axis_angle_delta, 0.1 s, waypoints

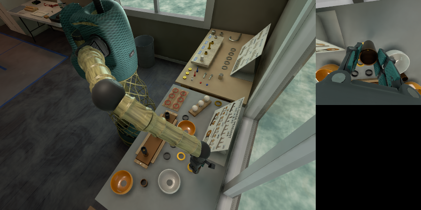R 837 -455 187, 2 0 -100, -45 -89 -1, 43. Base. Camera 828 -752 1144, -33 51 -80, 90 43 -10

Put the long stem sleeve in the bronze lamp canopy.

position: -2.9 1.0 1.8; rotation: 0.05 0.16 0.99 3.9; gripper: 3.3
base: 0.0 0.0 0.0
